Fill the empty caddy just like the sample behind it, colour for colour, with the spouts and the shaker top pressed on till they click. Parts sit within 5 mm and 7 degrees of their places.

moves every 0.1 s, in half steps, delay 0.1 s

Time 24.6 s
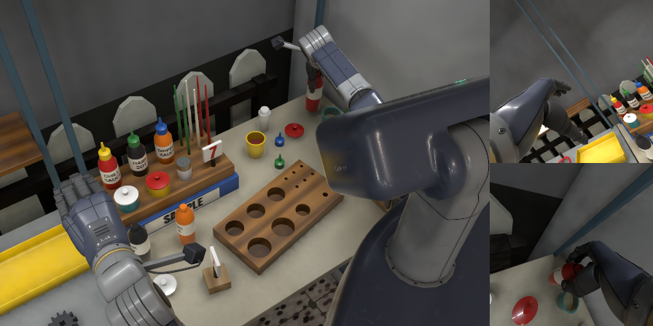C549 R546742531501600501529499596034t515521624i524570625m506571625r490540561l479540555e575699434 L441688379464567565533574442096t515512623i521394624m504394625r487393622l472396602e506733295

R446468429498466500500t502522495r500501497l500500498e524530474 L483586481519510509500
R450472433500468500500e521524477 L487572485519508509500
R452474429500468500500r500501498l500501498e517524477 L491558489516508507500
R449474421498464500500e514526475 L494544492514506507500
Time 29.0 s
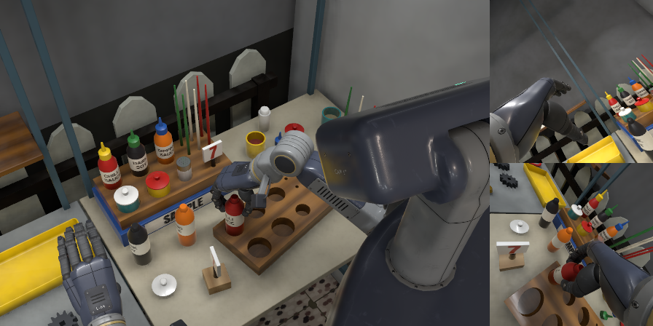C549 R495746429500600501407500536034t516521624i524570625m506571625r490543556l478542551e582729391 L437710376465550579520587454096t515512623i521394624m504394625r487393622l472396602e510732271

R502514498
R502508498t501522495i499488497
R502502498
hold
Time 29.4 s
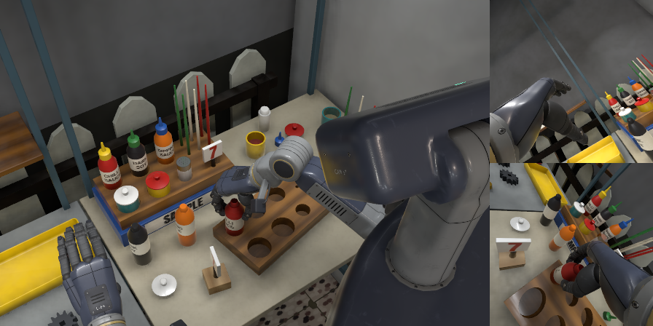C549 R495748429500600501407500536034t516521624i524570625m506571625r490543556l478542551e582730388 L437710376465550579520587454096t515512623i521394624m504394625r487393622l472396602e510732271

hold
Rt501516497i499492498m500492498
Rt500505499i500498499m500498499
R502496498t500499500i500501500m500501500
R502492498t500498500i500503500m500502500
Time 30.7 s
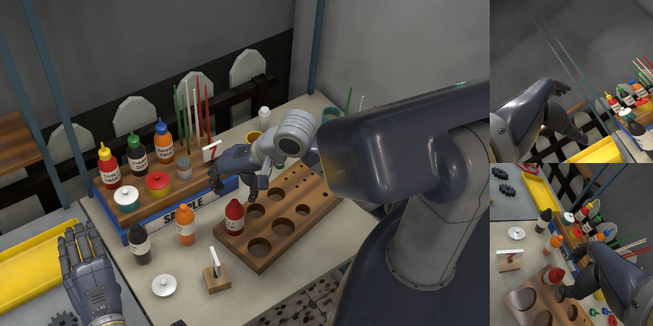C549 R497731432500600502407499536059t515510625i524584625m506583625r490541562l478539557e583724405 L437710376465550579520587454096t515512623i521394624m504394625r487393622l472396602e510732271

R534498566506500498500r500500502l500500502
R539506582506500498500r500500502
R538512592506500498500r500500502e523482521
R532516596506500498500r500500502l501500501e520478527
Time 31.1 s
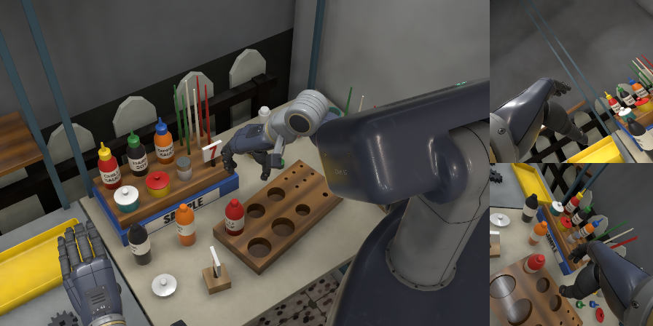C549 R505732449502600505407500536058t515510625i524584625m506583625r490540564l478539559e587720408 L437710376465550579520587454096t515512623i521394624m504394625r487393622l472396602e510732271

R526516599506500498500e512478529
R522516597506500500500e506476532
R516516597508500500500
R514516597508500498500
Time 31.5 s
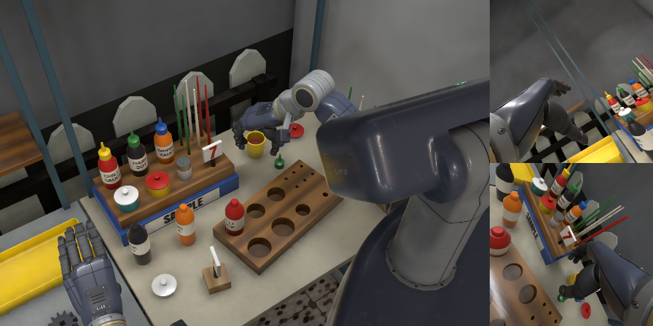C549 R510736472503599510407500536058t515510625i524584625m506583625r490540566l479539560e589715416 L437710376465550579520587454096t515512623i521394624m504394625r487393622l472396602e510732271

R510518598506500498500
R510518598508500498500
R508518598508500498500
R508518596508500500500
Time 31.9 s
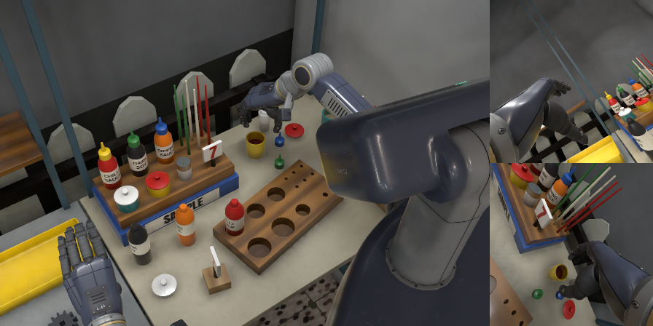C549 R512740494506599513407500536058t515510625i524584625m506583625r490540566l479539560e585708425 L437710376465550579520587454096t515512623i521394624m504394625r487393622l472396602e510732271

R508520594508500500500e471460542
R508522590508500498500
R507522576506500498500
R504522558506500500500
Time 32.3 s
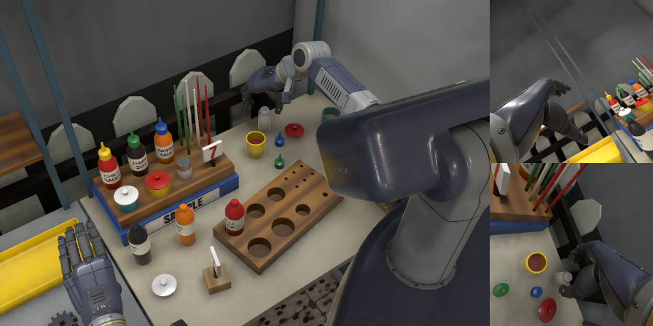C549 R513745514507598517407500536058t515510625i524584625m506583625r490540566l479539560e577699433 L437710376465550579520587454096t515512623i521394624m504394625r487393622l472396602e510731271

R502520534
R503518514
R502510502
hold
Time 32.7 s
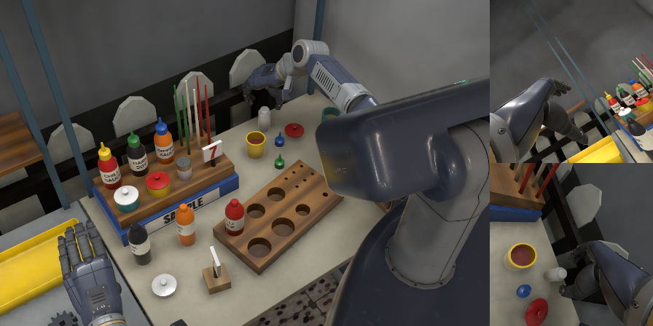C549 R514749519507598519407500536058t515510625i524584625m506583625r490540566l479539560e573697435 L437710376465550579520587454096t515512623i521394624m504394625r487393622l472396602e510731271

hold
hold
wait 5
R498498498500500498500t500505500i500495500m500495500
R498500498
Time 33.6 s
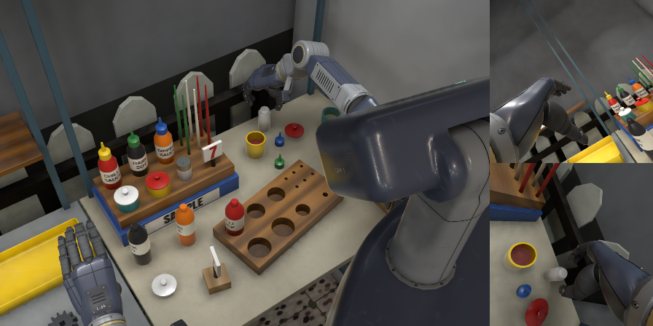C549 R514749519507598519407500536057t515511625i524583625m506583625r490540566l479539560e573697435 L437710376465550579520587454096t515512623i521394624m504394625r487393622l472396602e510731271

R500508498i500495500m500495500
R502520496502500500500t500504500i500495500m500495500
R500530496t500504500i500495500m500495500
R500534498t500504500i500495500m500495500
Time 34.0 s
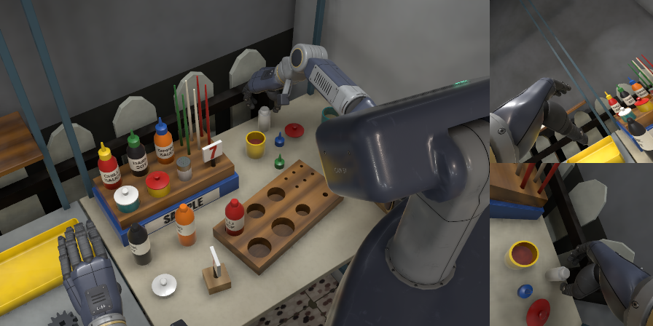C549 R514754519508598519407500536044t515516625i524576625m506576625r490540566l479539560e572699434 L437710376465550579520587454096t515512623i521394624m504394625r487393622l472396602e510732271

R500530498t500504500i500495500m500495500
R502524496t500504500i500495500m500495500
R502512496t500505500i500495500m500495500
Rt500505500i500495500m500495500
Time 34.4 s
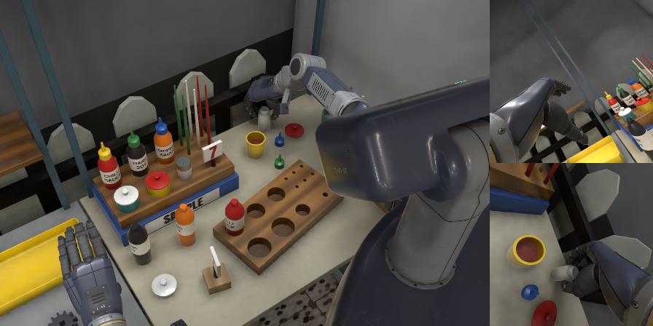C549 R514759519508598519407500536034t515521625i524570625m506569625r490540566l479539560e570700434 L437710376465550579520587454096t515512623i521394624m504394625r487393622l472396602e510731271

Rt500505500i500495500m500495500
Rt500505500i500495500m500495500
Rt500504499i500498499m500498499
Rt501513497i499495499m500495498r500500499l500500498
R500494498t502521494i499492497m499492496r500500497
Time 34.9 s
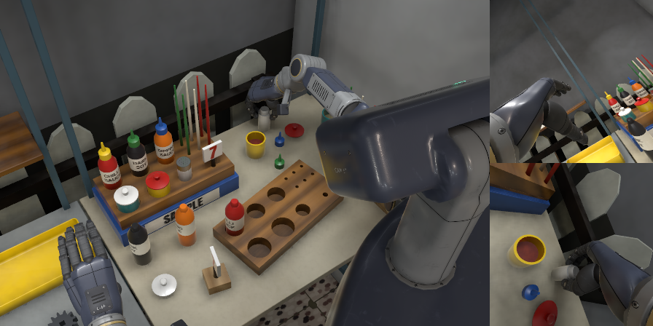C549 R514759519508598520407500536028t515523625i524566625m506566626r490540566l479539560e570700434 L437710376465550579520587454096t515512623i521394624m504394625r487393622l472396602e510731271

R500478496t502523493i499490497m499490496l501500497
R502460492500498500500i499488497m499489496r500500497
R506442474500492500500m500489496r500500497l501501497
R513430453500484500500t501521494i498488497e552506491
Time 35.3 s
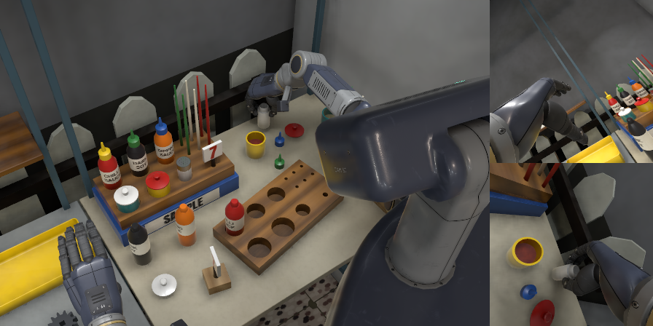C549 R514754518507598520406500535025t516526624i524566625m505566625r490540562l479539557e574700433 L437710376465550579520587454096t515512623i521394624m504394625r487393622l472396602e510731271

R522432431500478500500r500500497l500500498e563512480
R529442414500474500500r500501497l500500498
R534460404498474500500
R540476399498474500500r500501497l500501498
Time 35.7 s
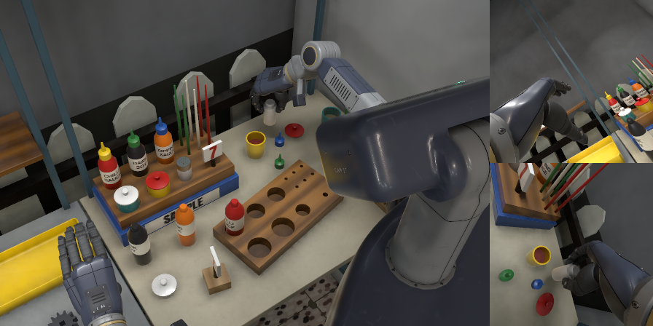C549 R519741503504598522402500519025t515526624i524566626m506566625r490541559l479540554e587705426 L438710376465550579520587454096t515512623i521394624m504394625r487393622l472396602e510731271

R544492399498472500500
R546506399498472498500e542536439
R544514397498472498500r500501499l500501498e538536436
R542518397498472500500e528536430
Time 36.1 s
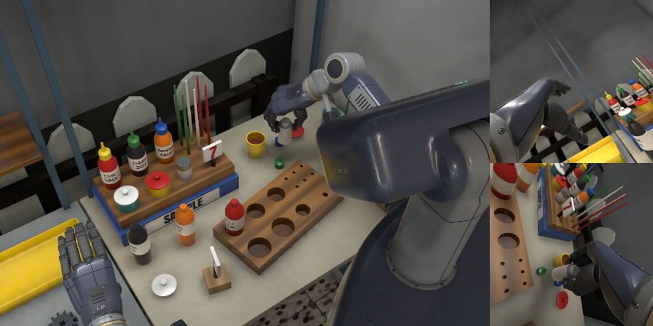C549 R528740482500598522400501499025t515526624i524566626m506566625r490541557l478541552e597714412 L437710376465550579520587454096t515512623i521394624m504394625r487393622l472396602e510732271

R536518396498472500500e518536427
R527514392498472500500e497542424
R517508393498472500500e467550422
R508502397498472500500e443550427
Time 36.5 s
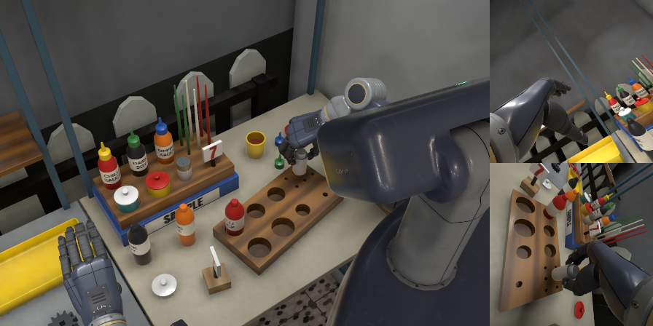C549 R535744460496598522402500479025t515526624i524566626m506566625r490542556l478542551e596723395 L438710376465550579520587454096t515512623i521394624m504394625r487393622l472396602e510732271

R501504416498474498500e438540442
R498508434498476498500e445528457
R497516458498484498500e456518469
R499522480498492500500e467512478
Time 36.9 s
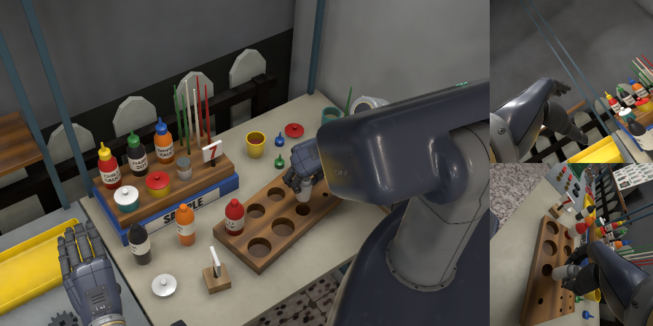C549 R535745443492598520408500462025t515526624i524566626m506566625r490542556l478542551e584730384 L437710376465550579520587454096t515512623i521394624m504394625r487393622l472396602e510732271

R502516492e481506489
hold
hold
hold
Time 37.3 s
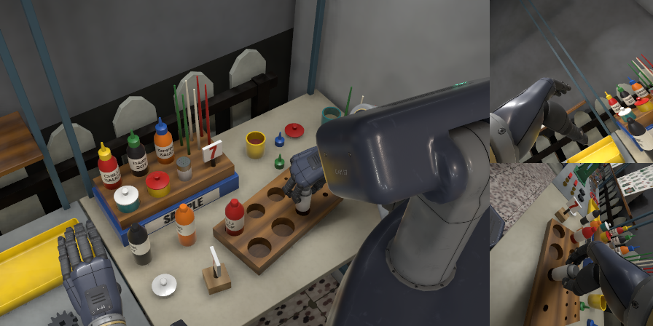C549 R535748442492598519408500460025t515526624i524566626m506566625r490542556l478542551e581731382 L437710376465550579520587454096t515512623i521394624m504394625r487393622l472396602e510732271

hold
R502506500498500500500
R504514502496500502500
R504516500e486504493
R502516498e481506489
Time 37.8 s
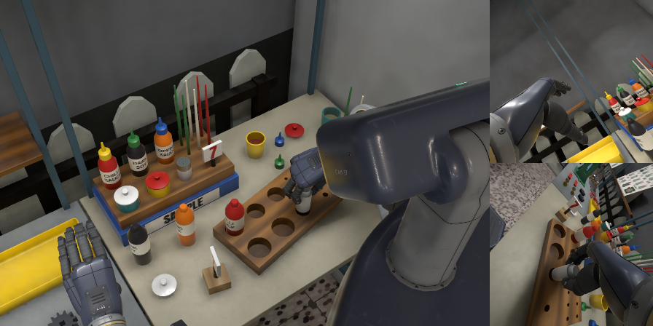C549 R535750442491598517408499460025t515526624i524566626m506566625r490542556l478542551e580731382 L437710376465550579520587454096t515512623i521394624m504394625r487393622l472396602e510732271

R500520496
R500522498
R500522498
R502520498
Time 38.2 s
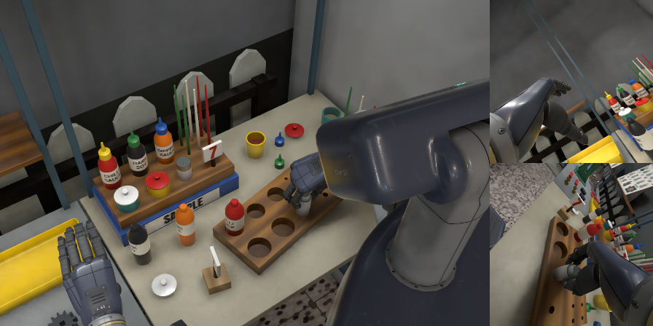C549 R535755442491598517408498460025t515526624i524566626m506566625r490542556l478542551e578732379 L437710376465550579520587454096t515512623i521394624m504394625r487393622l472396602e510732271

R502514498e488502493
R502508498e488502495
R500504498e494500498
hold
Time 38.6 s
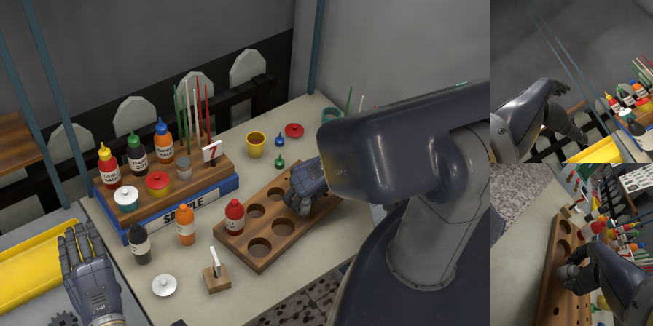C549 R535758442491598517408498460025t515526624i524566626m506566625r490542556l478542551e576733378 L437710376465550579520587454096t515512623i521394624m504394625r487393622l472396602e510732271

hold
hold
R502498498t500511497i499494498m500495498
Rt501500500i500499500m500499500
R502496500t500498500i500502500m500501500
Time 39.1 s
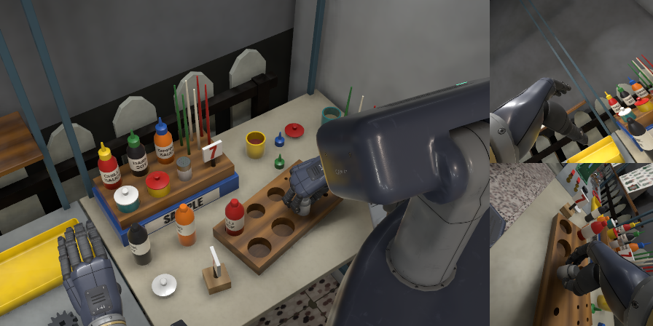C549 R535757442491598517408499460026t515525624i524566625m506566625r490542556l478542551e576733378 L437710376465550579520587454096t515512623i521394624m504394625r487393622l472396602e510732271

R502492500t500498500i500503500m500503500
R500478498t500497500i500504500m500504500
R500462498t500493500i500508500m500509500r500499502l500499501
R500452500t500486500i500516500m500516500r500497503l501498505
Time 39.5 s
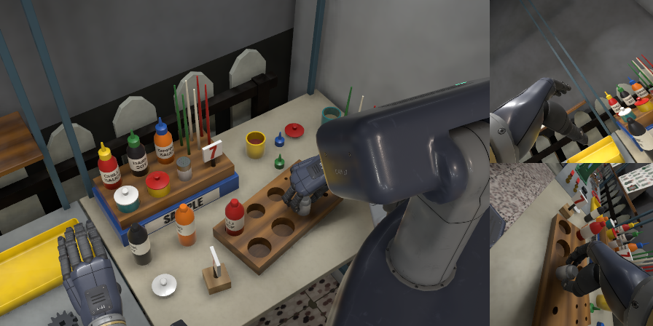C549 R535754442491598517408499460033t515522624i524570626m506569625r490542556l478542551e577732380 L437710376465550579520587454096t515512623i521394624m504394625r487393622l472396602e510732271

R498452502498502500500t500480500i500521500m500522500r500499506l500499504
R491462519496512500500t500485500r500499504l501498504
R482474537494524500500r500500503l501499504
R468486560492530500500r500500502l501499504
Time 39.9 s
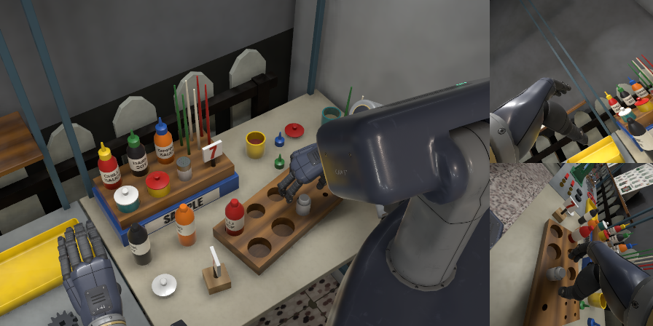C549 R534745445492598516406498466073t515503625i524591626m506591626r490540562l478539556e580730387 L437710376465550579520587454096t515512623i521394624m504394625r487393622l472396602e510732271

R459494579492534500500r500500502
R454498591492534498500r500500502
R450500597494534498500r500500502l500500501
R448504597494534500500r500500502
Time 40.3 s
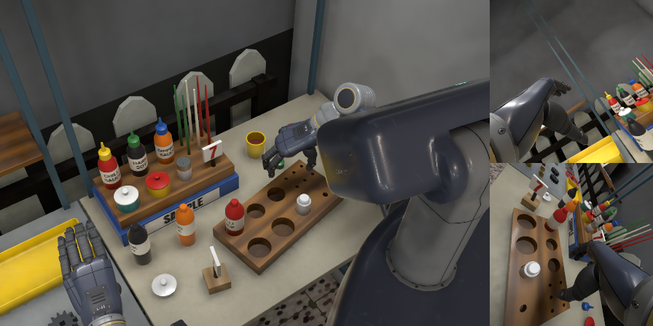C549 R525744463496599510401497490076t515501624i524592626m506593626r490540564l479539559e581725403 L437710376465550579520587454096t515512623i521394624m504394625r487393622l472396602e510732271

R448506595494536500500
R450512595494536498500e476460568
R454518593494534498500e472460564
R461524579494534500500e469466548
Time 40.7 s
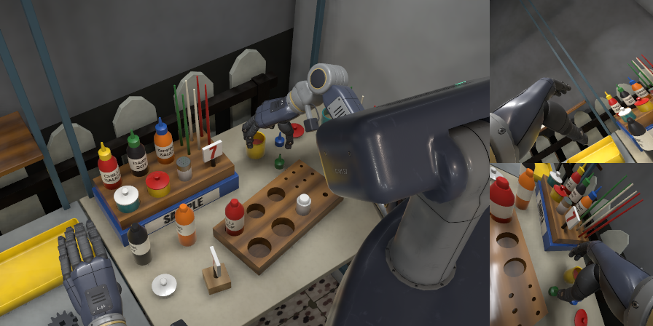C549 R513747484500600504401499516076t515501624i524592626m506593626r490540566l479539559e575716419 L437710376465550579520587454096t515512623i521394624m504394625r487393622l472396602e510732271

R468526562494532500500
R482526539498522500500
R493524516500512500500
R500516504
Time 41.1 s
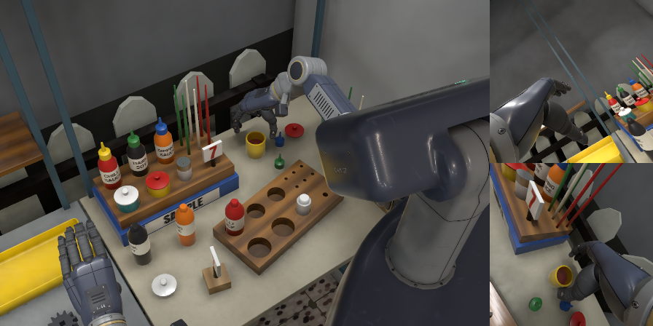C549 R507752496500600500406500535076t515501624i524592626m506593626r490540566l479539559e570712424 L437710376465550579520587454096t515512623i521394624m504394625r487393622l472396602e510731271

hold
hold
hold
hold
R500502498t500505500i499496500m500495500
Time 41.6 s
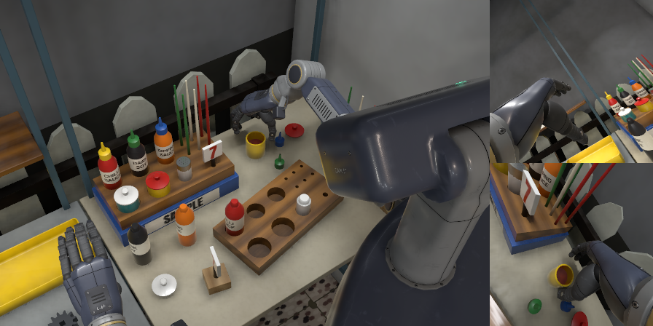C549 R507754496500600500407500536076t515501624i524592626m506593626r490540566l479539559e570712423 L437710376465550579520587454096t515512623i521394624m504394625r487393622l472396602e510731271

R502506498
R502514498m500495500
R502518498t500504500i500496500m500495500
R500520498t500504500i500496500m500495500
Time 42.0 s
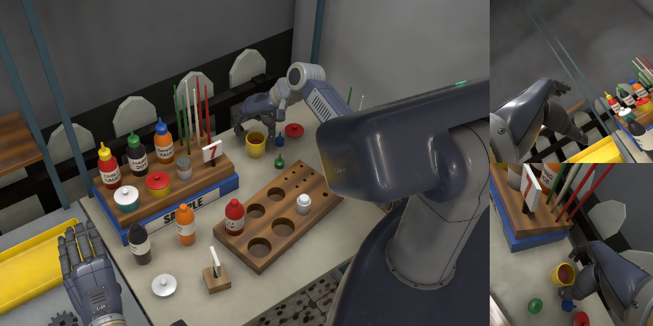C549 R508757496500600500407500536066t515506624i523588626m506587626r490540566l479539559e570713423 L437710376465550579520587454096t515512623i521394624m504394625r487393622l472396602e510731271

R500520498502500500500t500504500m500495500
R500516496t500504500i500496500m500495500
R500508498t500504500i500496500m500495500
Rt500504500i500496500m500495500
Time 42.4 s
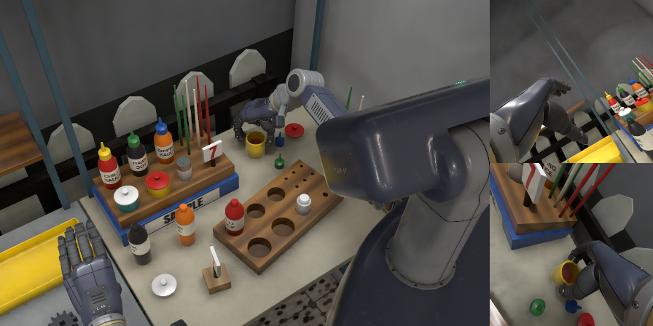C549 R508761496500600500407500536056t515511624i523583626m506581626r490540566l479539559e569714422 L437710376465550579520587454096t515512623i521394624m504394625r487393622l472396602e510731271

Rt500504500i500495500m500495500
Rt500499500i500495500m500495500
Ri500495500m500495500
Ri500495500m500499500
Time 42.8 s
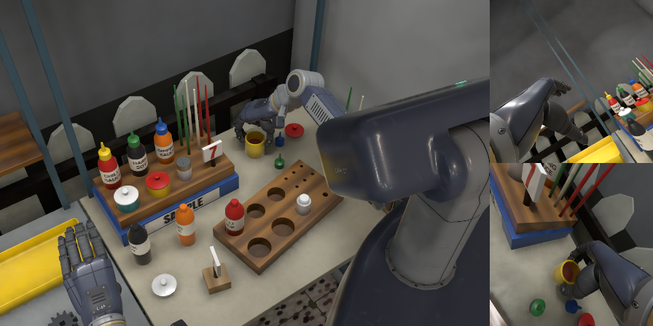C549 R507761496500600500407500536050t515512624i523577626m506575626r490540566l479539559e569713422 L437710376465550579520587454096t515512623i521394624m504394625r487393622l472396602e510731271

Ri500495500
Ri500494500
Rt500505500i500498499m500497499
Rt501514499i500495499m500493498r500501498l500501498
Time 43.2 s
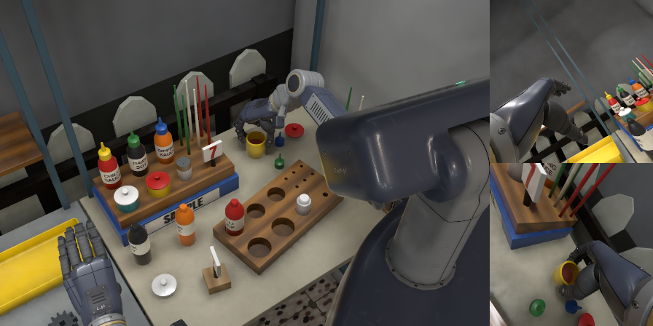C549 R507761496500600500407500536048t515511624i524573626m506574625r490540566l479539559e569713422 L437710376465550579520587454096t515512623i521394624m504394625r487393622l472396602e510731271

Rt501523497i499492498m500489497r500500497l501500497
Rt501523496i499489498m500490497
Rt501523496i499488498m500488497r500500497l501501497
R502486496i499487497r500500497l501500497
R502472492
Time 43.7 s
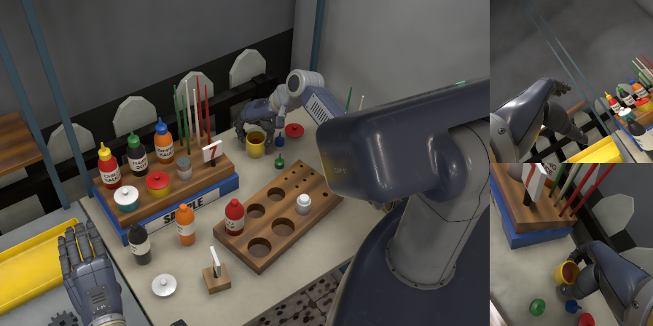C549 R508761496500600500407500536045t515513624i524573626m506573625r490540562l479540556e570714422 L437710376465550579520587454096t515512623i521394624m504394625r487393622l472396602e510731271

R503460480500494500500r500500497l500500498
R506454462500488500500
R510448437500484500500
R513446417498480500500t502523496i498489498r499501498l500501498
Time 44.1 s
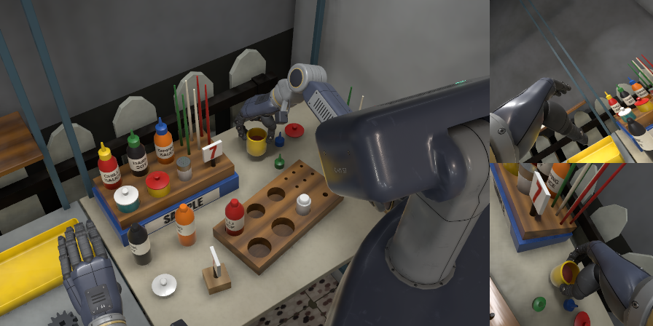C549 R508752491500600501405500530045t515513624i524572625m506573625r491540559l479540553e573716419 L437710376465550579520587454096t515512623i521394624m504394625r487393622l472396602e510731271

R514448407498478500500
R514452401500478500500
R516460395498480500500r500501499l500501499e520526459
R515468393498480498500
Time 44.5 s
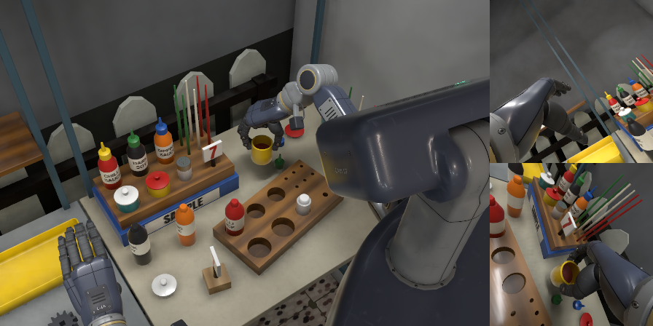C549 R511742471500600501401500515045t515513624i524573625m506573625r490541557l479541552e577722410 L437710376465550579520587454096t515512623i521394624m504394625r487393622l472396602e510732271

R519476391498478498500
R523486390498478500500r500501499
R527502392498478500500
R532516396498478500500
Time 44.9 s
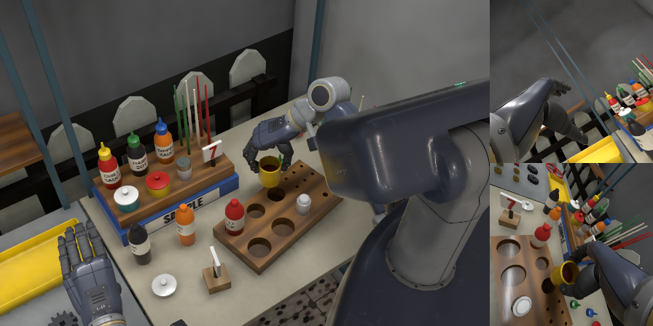C549 R516738448500600501400500500045t515513624i524573625m506573625r490542556l478541551e578729395 L437710376465550579520587454096t515512623i521394624m504394625r487393622l472396602e510732271

R531530412498480500500
R526540432498482498500
R518542459498488498500
R509536481
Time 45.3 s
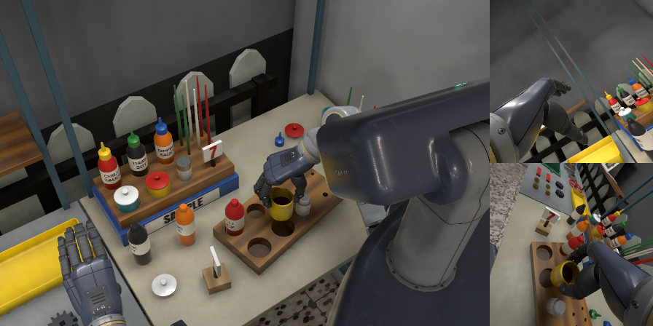C549 R522745431500600501401500486045t515513624i524573625m506573625r490542556l478541551e573733378 L437710376465550579520587454096t515512623i521394624m504394625r487393622l472396602e510732271

R504522494
hold
R502500498
hold
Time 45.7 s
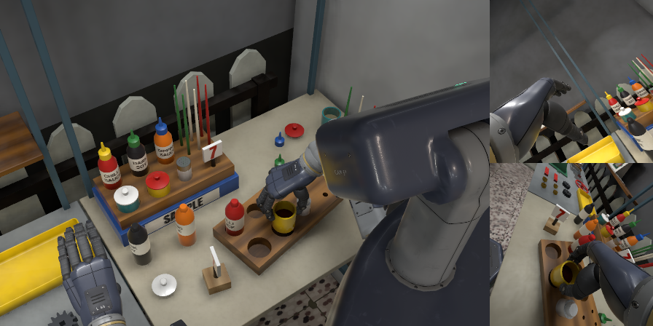C549 R522749430500600500401500485045t515513624i524573625m506573625r490542556l478541551e572733375 L437710376465550579520587454096t515512623i521394624m504394625r487393622l472396602e510732271

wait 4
R502500500
hold
hold
hold
R502504498502500500500
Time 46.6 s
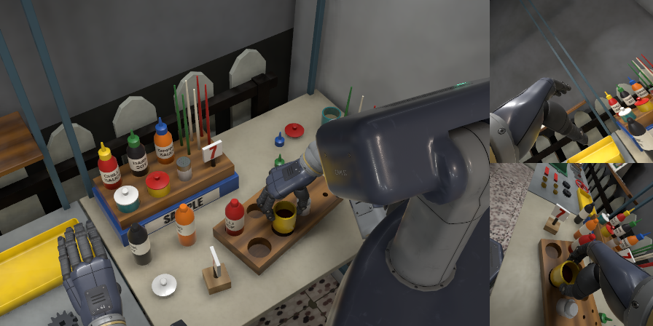C549 R523749430500600500401500485045t515513624i524573625m506573625r490542556l478541551e572733375 L437710376465550579520587454096t515512623i521394624m504394625r487393622l472396602e510732271

R502510500504500498500
R502514500
R500516498
R500518498
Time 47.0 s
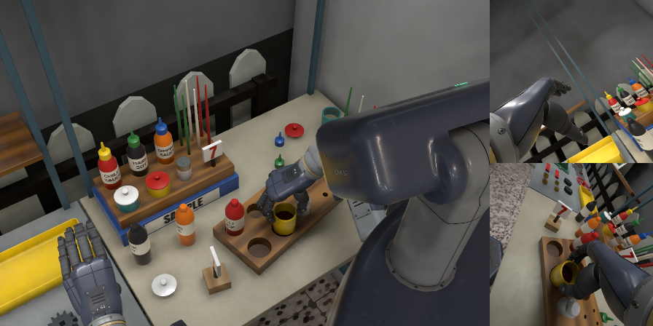C549 R523752430501600501401502485045t515513624i524573625m506573625r490542556l478541551e571733373 L437710376465550579520587454096t515512623i521394624m504394625r487393622l472396602e510732271

R502522498
R502522498
R500520498
R500514498
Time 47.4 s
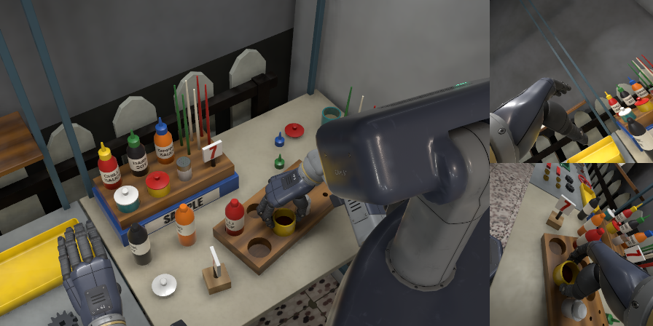C549 R523757430501600501401502485045t515513624i524573625m506573625r490542556l478541551e569734370 L437710376465550579520587454096t515512623i521394624m504394625r487393622l472396602e510732271

R502508500
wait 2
Rt501518497i499491498m500491497r500501500
Rt500506499i500497499m500497499r500501500
R502496498t500499500i500501500m500501500r500499500
R502492498t500498500i500502500m500502500r500499500
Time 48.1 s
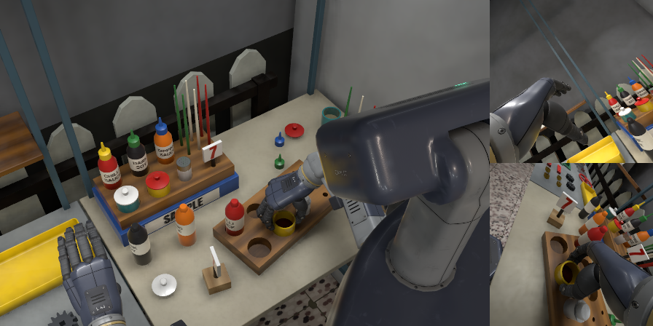C549 R523759430501600502401502485046t515512624i524573625m506573625r490543556l478541551e569734370 L437710376465550579520587454096t515512623i521394624m504394625r487393622l472396602e510732271

R500478498t500497500i500503500m500503500
R500460498t500496500i500504500m500504500
R498438498t500490500i500514500m500514500r500500503l500500503
R492420496500502500500t500493500i500512500m500512500r500499504l500499503
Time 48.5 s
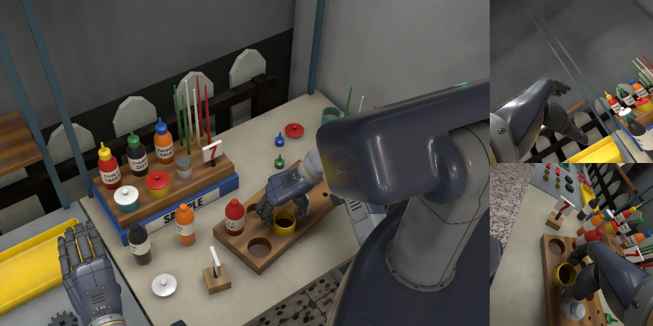C549 R522752430501600502401502485054t515508624i524577625m506577625r490542556l478541551e571733374 L437710376465550579520587454096t515512623i521394624m504394625r487393622l472396602e510732271

R478412493500504500500t500498500r500499507l501498506e532490570
R461412490500508500500t500502500l500499503
R441422486498508502500r500499504l500500503
R423434481498508502500r500500502l500500502
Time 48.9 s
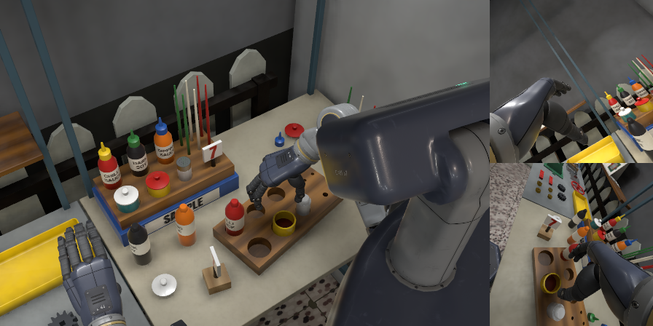C549 R516734429502600502401502489069t515504624i524588625m506588625r490541563l478540556e576730391 L437710376465550579520587454096t515512623i521394624m504394625r487393622l472396602e510732271

R411452479498508502500t500501500r500500502
R404468478498510502500r500500502
R400482476500510502500l500500501
R398494476500508502500
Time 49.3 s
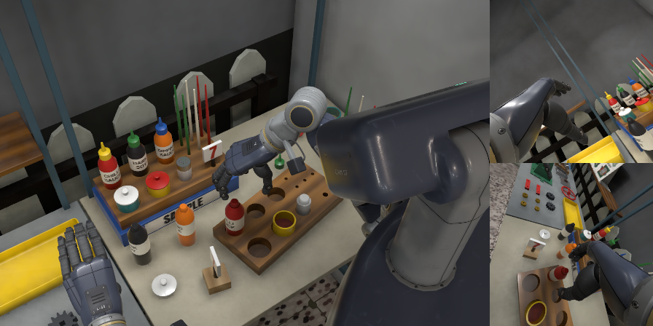C549 R496724425501600501400501495068t515505624i524588625m506588625r490540566l478540558e570725407 L437710376465550579520587454096t515512623i521394624m504394625r487393622l472396602e510732271

R396504476500508502500
R396510476500510502500l501499501
R398516476500510502500
R400518478500510502500e443476520
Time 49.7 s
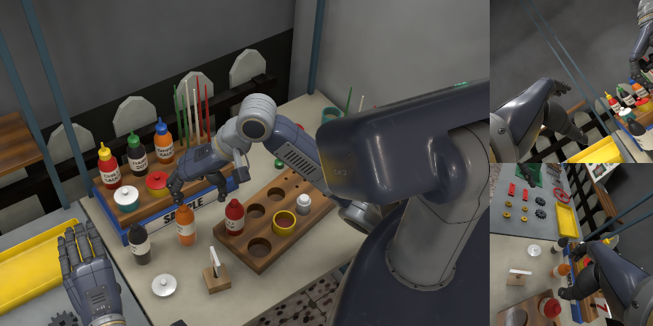C549 R473725419501600500400501501068t515505624i524588625m506588625r490540566l479539559e557720414 L437710376465550579520587454096t515512623i521394624m504394625r487393622l472396602e510732271

R401520480500510502500e441474518
R405522482500508504500
R419524485500508502500
R437524490500506502500
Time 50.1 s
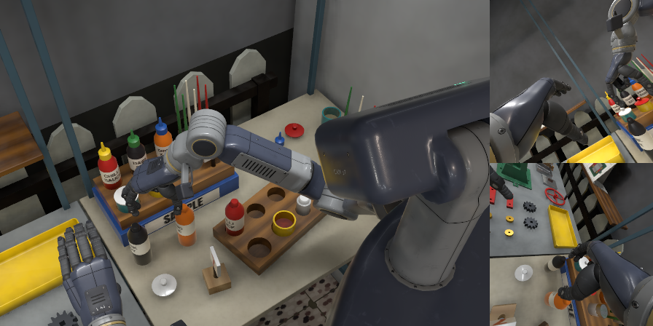C549 R451729415501600500400501508068t515505624i524588625m506588625r490540566l479539560e544714416 L437710376465550579520587454096t515512623i521394624m504394625r487393622l472396602e510732271

R462526494500504502500
R484526499
R498516500
R502506500
